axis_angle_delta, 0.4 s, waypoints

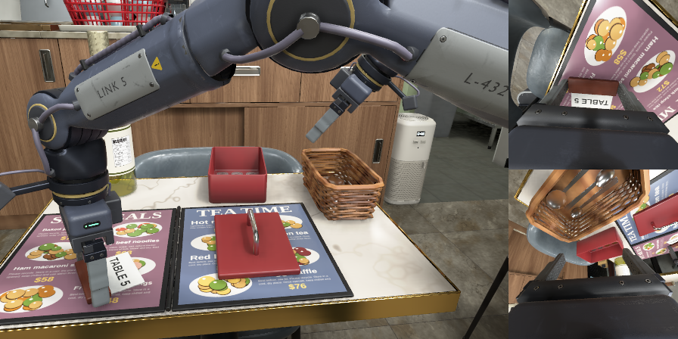R 541 123 964, 52 28 -81, -48 88 0, 110. L 531 583 828, 0 3 -100, 100 -8 0, 94. Camera 64 668 1163, 73 -57 -38, -61 -79 2

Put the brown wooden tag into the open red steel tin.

right position: 0.0 0.0 0.0
left position: 0.0 0.0 0.5; rotation: -0.33 0.31 -0.89 0.3; gripper: 8.5
